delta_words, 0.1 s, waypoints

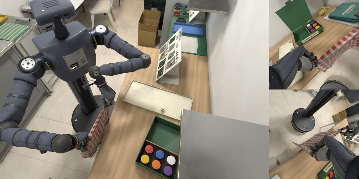R -265 832 229, 26 93 -28, -13 31 94, 0, tips 15 43 124, 25 49 125, 6 48 126, -10 43 56, -22 42 51. L -178 835 496, -20 97 -13, -85 -11 52, 0, tips 15 -41 125, 25 -52 125, 7 -50 126, -10 -43 56, -22 -41 51. Base. Camera 1002, 0 81 59, 100 0 0

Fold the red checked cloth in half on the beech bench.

R right 3 down 4 away 1 tipnear 3 ccw 6 open 1t502521491i495489495m499488493r500500500l500500500 L right 2 down 2t503475490i496510496m498511494r500500500l500500500 B500500500
